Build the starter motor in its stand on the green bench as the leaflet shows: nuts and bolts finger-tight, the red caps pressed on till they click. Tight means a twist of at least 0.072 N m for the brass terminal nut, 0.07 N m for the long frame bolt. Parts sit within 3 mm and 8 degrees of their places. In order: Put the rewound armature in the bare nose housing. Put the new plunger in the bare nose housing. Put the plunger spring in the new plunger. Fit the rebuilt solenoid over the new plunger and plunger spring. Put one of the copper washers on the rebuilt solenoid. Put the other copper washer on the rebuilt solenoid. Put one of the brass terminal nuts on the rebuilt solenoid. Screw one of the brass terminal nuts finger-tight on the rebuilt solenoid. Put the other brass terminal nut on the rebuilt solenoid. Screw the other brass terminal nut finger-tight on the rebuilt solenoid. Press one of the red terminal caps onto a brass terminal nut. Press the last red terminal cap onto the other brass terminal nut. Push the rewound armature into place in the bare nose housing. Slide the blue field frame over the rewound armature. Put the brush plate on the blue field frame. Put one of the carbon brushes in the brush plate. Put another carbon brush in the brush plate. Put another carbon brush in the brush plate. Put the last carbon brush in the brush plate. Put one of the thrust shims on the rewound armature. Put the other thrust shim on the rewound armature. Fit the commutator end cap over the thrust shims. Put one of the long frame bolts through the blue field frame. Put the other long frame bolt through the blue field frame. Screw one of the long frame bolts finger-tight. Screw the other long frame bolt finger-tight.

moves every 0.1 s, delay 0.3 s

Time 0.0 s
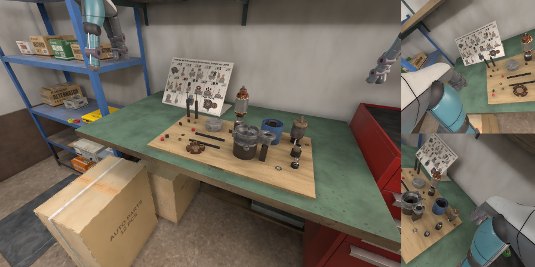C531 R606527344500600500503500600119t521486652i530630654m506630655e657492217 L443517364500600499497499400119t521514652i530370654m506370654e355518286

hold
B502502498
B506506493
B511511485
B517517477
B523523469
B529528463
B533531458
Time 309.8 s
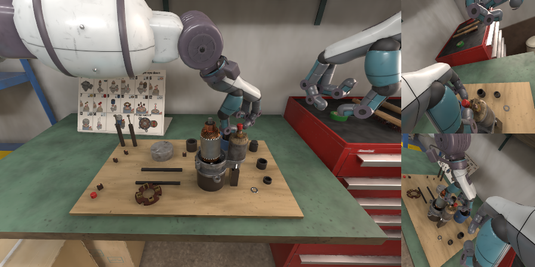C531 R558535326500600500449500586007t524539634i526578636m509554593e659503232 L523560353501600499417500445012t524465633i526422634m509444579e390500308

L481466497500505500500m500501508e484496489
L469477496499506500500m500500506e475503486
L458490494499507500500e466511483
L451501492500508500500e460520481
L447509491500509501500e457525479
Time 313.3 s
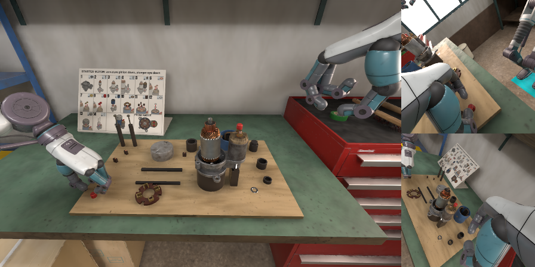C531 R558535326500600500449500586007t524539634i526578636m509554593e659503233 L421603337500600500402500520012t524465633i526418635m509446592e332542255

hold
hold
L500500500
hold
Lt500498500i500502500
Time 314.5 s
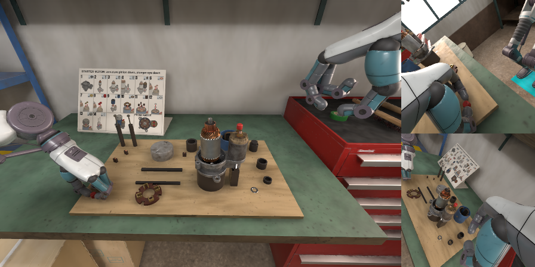C531 R558535326500600500449500586007t524539634i526578636m509554593e659503233 L421606337500600500402500520004t524460633i527425635m509446592e332543255

Lt500498498i500502498m500500499
Lt501496498i501503498m500500496
Lt501495498i501504498
Lt501495498i501505498m500500496
Lm500500496
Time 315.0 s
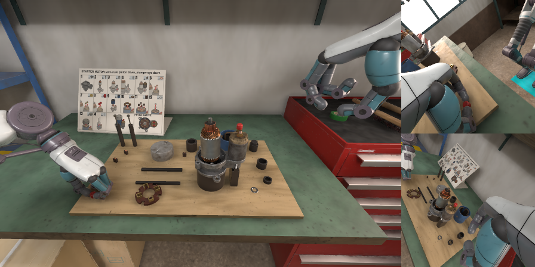C531 R558535326500600500449500586007t524539634i526578636m509554593e659503233 L421606337500600500402500520003t524460632i527428635m509446591e332543255

Lm500500496
Lt500495499m500500496
L500499500m500500496
L500494500
L502487500500499500500m500500496e500493500
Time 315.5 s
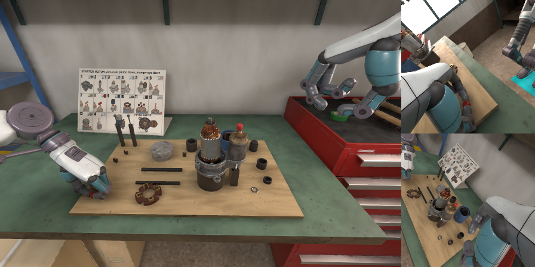C531 R558535326500600500449500586007t524539634i526578636m509554593e659503233 L421606337500600500402500520002t524459632i527428635m509446584e332543255

L508475501500497500500
L516465502500496500500
L528461503500494500500t501495498m500498499
L537462504500492500500
L543465505500491500500e510486521
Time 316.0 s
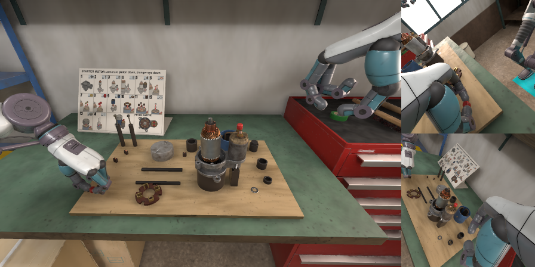C531 R558535326500600500449500586007t524539634i526578636m509554593e659503233 L424597337500600500401500516001t524459633i527428635m509446579e333540256

L545468506500491500500e511484522
L547469506500491499500e514485526
L548470505500490499500e515485525
L547471505500489499500e517481525
L547470506501489499500
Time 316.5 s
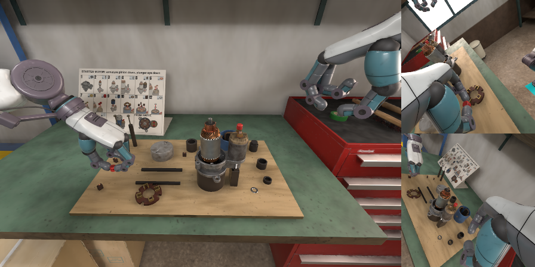C531 R558535327500600500449500586007t524539634i526578636m509554593e659503233 L445580339500600500400500501002t524459633i527428635m509444579e338534267

L547470506501489499500
L548470505501489499500
L548470505500488499500e524474525
L547469505500488499500e527470524
L547469506501489499500e529469523
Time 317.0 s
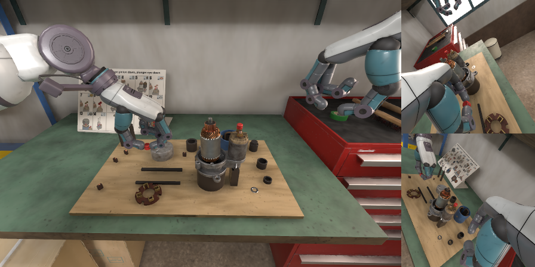C531 R558535326500600500449500586007t524539634i526578636m509554593e659503233 L469564342500600499402500482002t524459633i527428635m509444579e348524280

L548470505501489500500e531470523
L549471505501489500500e535469523
L549473506501489499500e537469521
L550477506501490499500e539470520
L551483506501491499500e542472520
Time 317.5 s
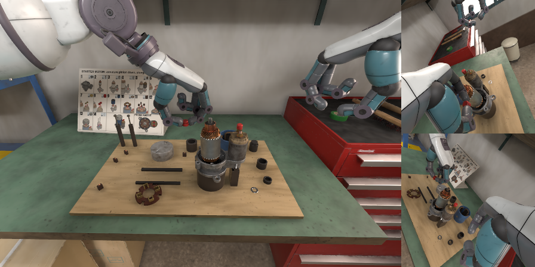C531 R558535326500600500449500586007t524539634i526578636m509554593e659503233 L493549344499600499407499462002t524459633i527428635m509444579e365508293

L547495506501492500500e539479519
L540507505501494500500e533487516
L528523504500495499500e522496512
L516534502500495499500
L506533501
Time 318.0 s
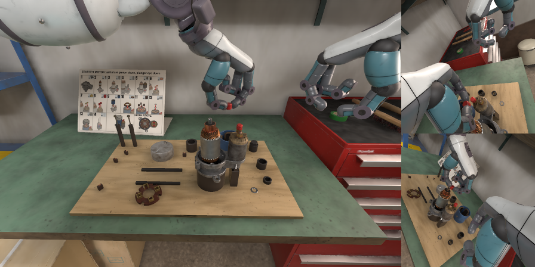C531 R558535327500600500449500586007t524539634i526578636m509554593e659503233 L517544347499600499414499449002t524459633i527428635m509444579e384496303

L501526500
L499513501
L499506500
L500501500t502495498
hold
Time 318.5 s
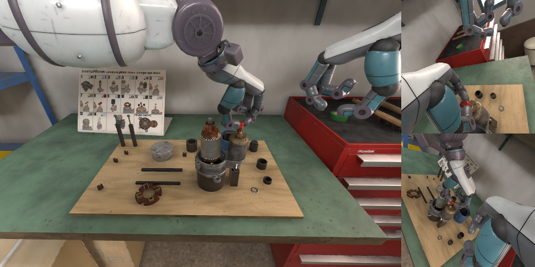C531 R558535326500600500449500586007t524539634i526578636m509554593e659503232 L522556347500600499417500445002t524459633i527428635m509444579e388499306

hold
L501500500
L502500500
L502501500
L501502500
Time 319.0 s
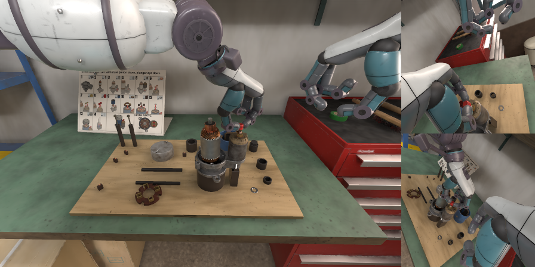C531 R558535326500600500449500586007t524539634i526578636m509554593e659503233 L522557347500600499417500445002t525459632i527428635m509444579e388499306

hold
L500501500
hold
hold
L500502500
L500503500
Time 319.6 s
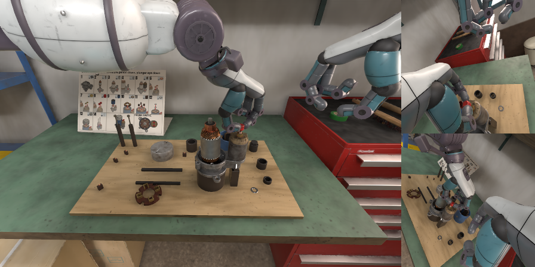C531 R558535326500600500449500586007t524539634i526578636m509554593e659503233 L523557348500600499417500445002t525459632i527428635m509444579e388499307

L500503500500499500500
L500502501
L500502500
L500502500
hold
hold
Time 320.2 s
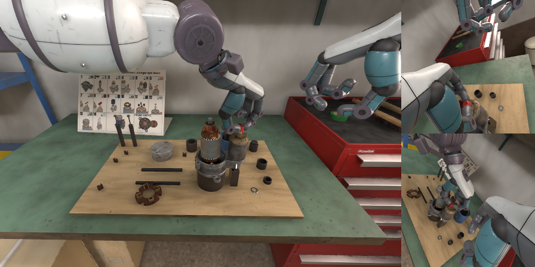C531 R558535326500600500449500586007t524539634i526578636m509554593e659503233 L523558348500600499417500444002t525459632i527428635m509444579e388499307

hold
L500500500
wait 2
L500502500
L500505500e501497499
L500507500e501499500
L500507500
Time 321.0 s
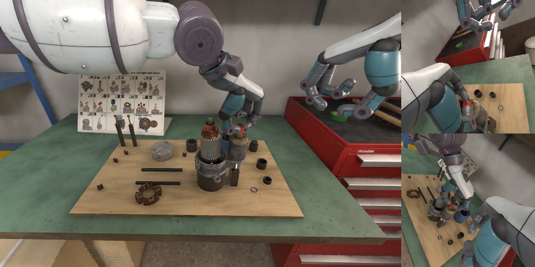C531 R558535326500600500449500586007t524539634i526578636m509554593e659503233 L523559348500600500417500444002t525459632i527428635m509444579e388500307

L500508500
Lt501496500
hold
hold
Lt500498500i500502500
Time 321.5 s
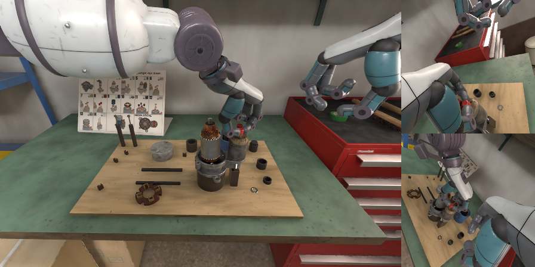C531 R558535327500600500449500586007t524539634i526578636m509554593e659503233 L523561348501600500417500444002t525459632i527428634m509444579e388500307

Lt500500499i500500501
Li500499500
Lt500501500
Li500499499
Lt501501500i500499500
